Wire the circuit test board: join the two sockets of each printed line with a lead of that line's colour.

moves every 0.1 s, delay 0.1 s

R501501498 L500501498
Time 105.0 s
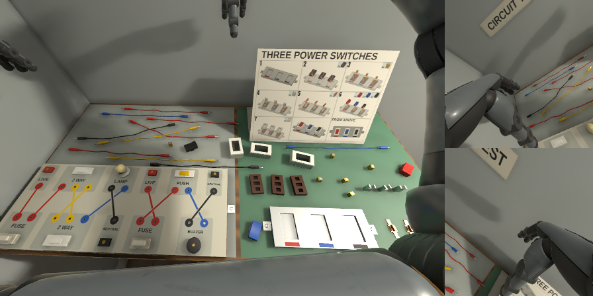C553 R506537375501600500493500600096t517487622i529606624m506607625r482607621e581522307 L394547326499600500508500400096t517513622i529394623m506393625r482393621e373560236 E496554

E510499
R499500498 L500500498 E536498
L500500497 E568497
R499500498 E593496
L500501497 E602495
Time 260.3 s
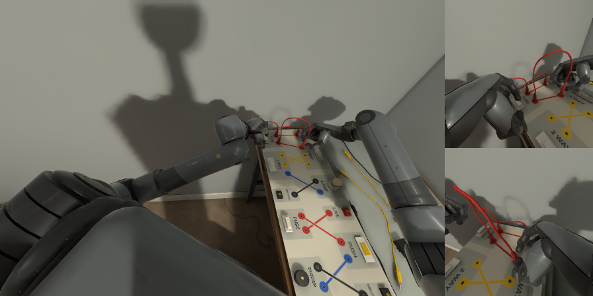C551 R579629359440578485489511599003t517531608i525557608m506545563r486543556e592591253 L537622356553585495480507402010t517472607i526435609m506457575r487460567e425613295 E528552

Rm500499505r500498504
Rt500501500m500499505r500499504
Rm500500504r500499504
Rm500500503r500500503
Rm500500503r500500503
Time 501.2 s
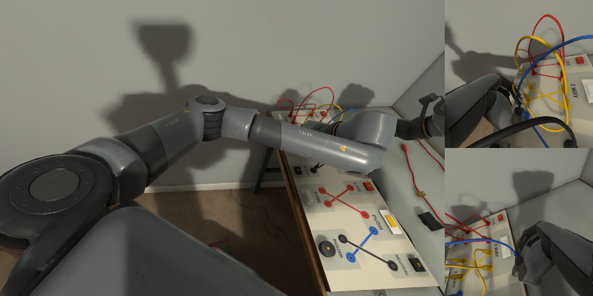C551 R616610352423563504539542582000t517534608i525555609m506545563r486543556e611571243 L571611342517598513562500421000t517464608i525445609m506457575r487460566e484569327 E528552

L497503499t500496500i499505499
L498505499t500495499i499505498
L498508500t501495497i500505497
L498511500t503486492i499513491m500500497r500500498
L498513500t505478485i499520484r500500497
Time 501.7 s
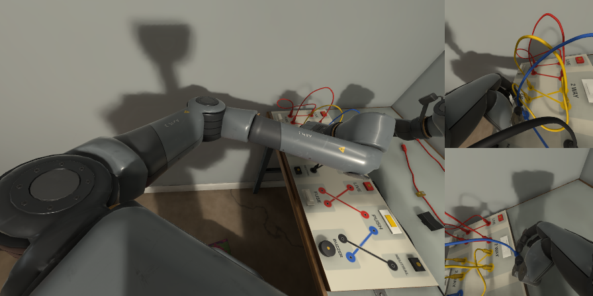C551 R616610352423563504539542582000t517534608i525555609m506545563r486543556e611571243 L571612343518597514562500421000t517463608i524449608m506457575r487460566e484570327 E528552

L498515500t505475484i498521483m500500497r500500497
L498517500499500500500m500500497r500500497
L499516501m500500497r500500497
L499516501m500500497r500500497
Lm500500497r500500497
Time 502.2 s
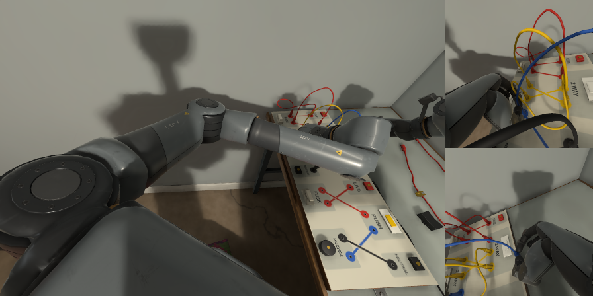C551 R616610353423564504539542582000t517534608i525555609m506545563r486543556e611571244 L572614343519597515562500421000t517462607i524450607m506456569r487460561e485571328 E528552

Lm500500497
Lm500500497r500499498
L498514501t505476485i499520485r500499498
L498508501t503483490i499513490m500500501r500500501
Rt500504499i499494497 L498501501t501498498i500498499m500500506r500501505
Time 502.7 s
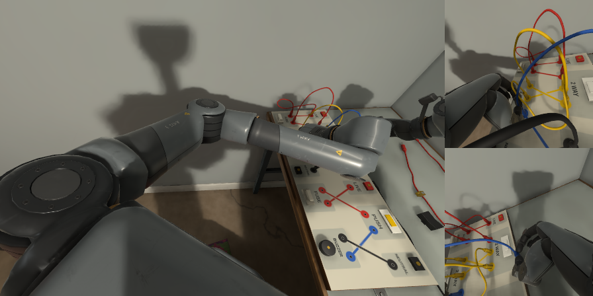C551 R616610353423563504539542582000t517534608i525555609m506545563r486543556e611571243 L572614343519597514562500421000t517462607i524450607m506456565r487459558e485571328 E528552

R499499500500502499500 L494496500497503499500t500508501i501487502m500500509r500502507
R498494498500504498500 L489492499496507497500t500511501i501485502r500500506
R497486495500509496500 L484489500494511496500t500511501i501488501r500500504e489492508
R495479493501514495500 L483489502493513495500t500505500i500496500
R494477489502516495500 L484489506492514495500t500501500r500500501
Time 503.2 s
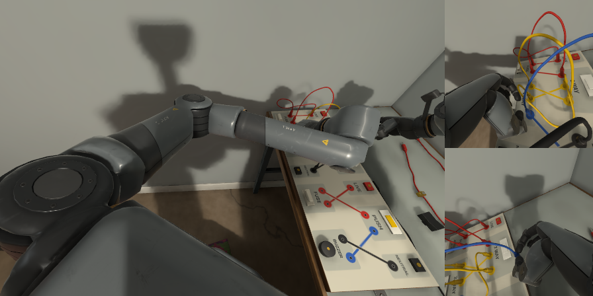C551 R616606352426566511548541578000t516534608i525554609m506545563r486543556e613570238 L567610342523597504551491414011t517473608i526435609m506456574r487460566e477570330 E528552

R493476486502516495500 L485491510492514495500t500499500
R491475484503516495500 L486493514492514495500
R488474483503516496500 L487495516491514495500
R486475481503516496500t502505498e505487474 L489495519491514495500
R485476480503516496500t502506497i500494496 L490497520492514495500
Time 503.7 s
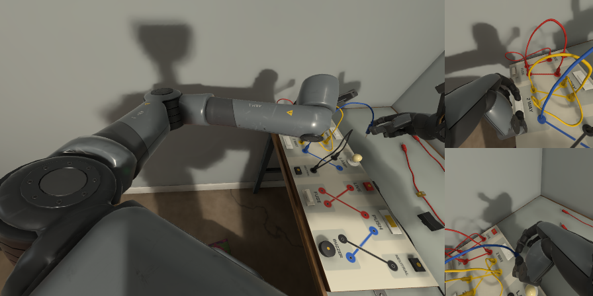C551 R612593344439571536573532561000t516533608i525554609m506545563r486543556e618565221 L561606348530594482525474407010t517472608i526435609m506456574r487460567e459569335 E528552

R483480480504516497500t502508497 L492498521492514495500
R482484481504516497500t502509496i499493495 L493499522491514495500
R481489482504515497500t502510495i499492494 L494500523491513495500
R480494483504515497500t502511495i499490494 L495501522491513496500
R480501484504516498500i499490493 L496502520492514496500
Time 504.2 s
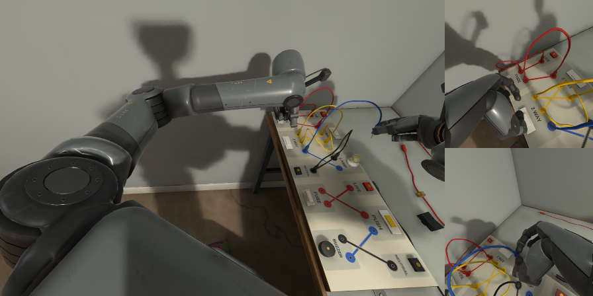C551 R604584334458570557589522539000t516534608i525554609m506545563r486543556e619560209 L558605360530586459498457410010t517472608i526435609m506456574r487460567e449569336 E528552

R480508485505516498500 L497502519492514495500
R481518488505515498500 L498503516491513495500
R483527490505515499500 L499502513491513496500
R486537493506515499500 L498502509492513496500
R488543495505514499500e482550498 L498502505492512496500
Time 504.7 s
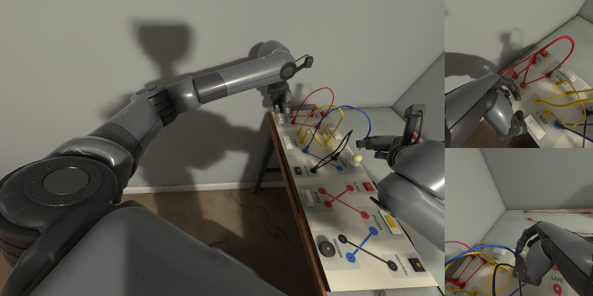C551 R596592328479565573598517512000t516534608i525554609m506545563r486543556e617570209 L557606368523575438472444422010t517472608i526435609m506456574r487460567e452568336 E528552

R491540497504511500500e476554495 L498501502495507497500
R495532499503508500500e477542492 L498500500498503499500e522492500
R497518499t503510495i499492494e487520492
Rt503506497i500494496
Rt503505497i500495497
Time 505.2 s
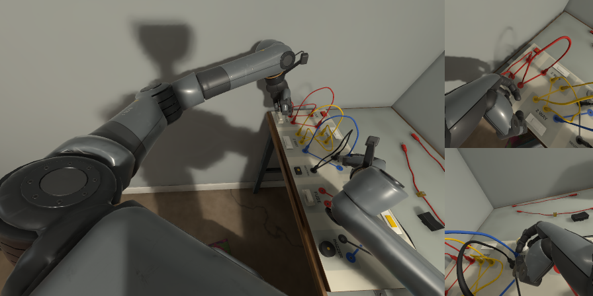C551 R594607327491560579599517498000t516534608i525554609m506545563r486543556e606593209 L557605369519570431463440429010t517472608i526435609m506456574r487460567e456566336 E528552

hold
L498501499
hold
R498500501
R497500502
hold
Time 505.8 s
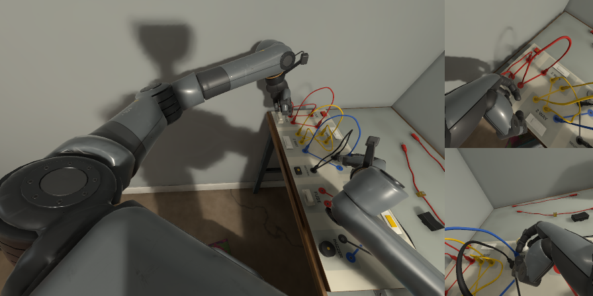C551 R594607327491560579599517499000t517533608i525554609m506545563r486543556e606593209 L557605369519570431463440429010t517472608i526435609m506456574r487460567e455567336 E528552

R497501501
hold
hold
hold
Re512481497
Re521465499
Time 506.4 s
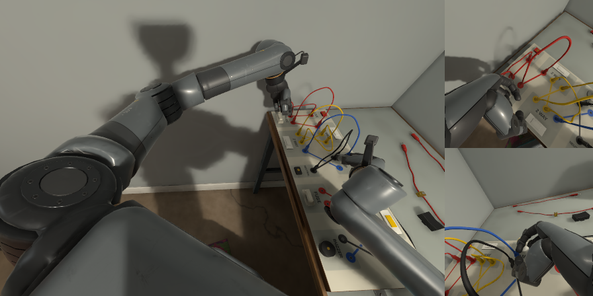C551 R594607327491560579599517499000t517533608i525554609m506545563r486543556e606593210 L557605369519570431463440429010t517472608i526435609m506456574r487460567e455567336 E528552

Rt501506498e521461500
R498500500500500500500i500496497e518462501
Re515463502
Ri500495497e512466501
Rt501505498
